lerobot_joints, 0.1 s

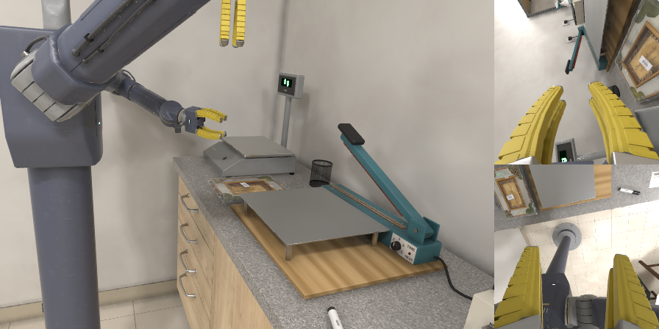R joints 132 48 -87 117 -98 134 -139, 381 -234 497, 0 0 -100, -25 -97 0, 110. L joints 55 77 -81 134 -59 -17 -143, 506 221 225, 67 -74 -7, 6 14 -99, 43. Camera 145 -1006 479, 34 89 -29, 94 -33 7
{"right_j1.pos": 131.9, "right_j2.pos": 47.7, "right_j3.pos": -87.0, "right_j4.pos": 117.0, "right_j5.pos": -97.7, "right_j6.pos": 133.8, "right_j7.pos": -139.1, "right_grip.pos": 100, "left_j1.pos": 54.6, "left_j2.pos": 77.2, "left_j3.pos": -81.4, "left_j4.pos": 133.7, "left_j5.pos": -58.9, "left_j6.pos": -16.7, "left_j7.pos": -143.1, "left_grip.pos": 39}

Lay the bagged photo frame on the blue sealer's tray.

{"right_j1.pos": 131.8, "right_j2.pos": 47.7, "right_j3.pos": -87.0, "right_j4.pos": 117.0, "right_j5.pos": -97.7, "right_j6.pos": 133.8, "right_j7.pos": -139.1, "right_grip.pos": 100, "left_j1.pos": 51.6, "left_j2.pos": 71.3, "left_j3.pos": -84.3, "left_j4.pos": 133.5, "left_j5.pos": -47.6, "left_j6.pos": -33.2, "left_j7.pos": -147.1, "left_grip.pos": 38}
